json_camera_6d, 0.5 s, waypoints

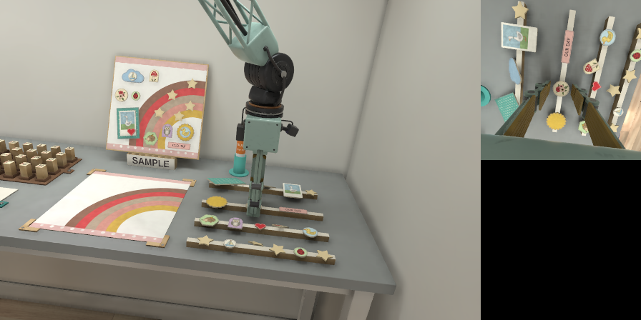R 37 109 856, -8 92 39, -8 38 -92, 58. Camera 464, 8 -92 -39
{"arm": {"position": [0.037, 0.109, 0.856], "rotation": [0.994, 0.103, -0.045, -0.082, 0.384, -0.920], "gripper": 0.058}}

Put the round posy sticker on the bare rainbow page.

{"arm": {"position": [0.037, 0.109, 0.856], "rotation": [0.994, 0.102, -0.045, -0.082, 0.385, -0.919], "gripper": 0.038}}
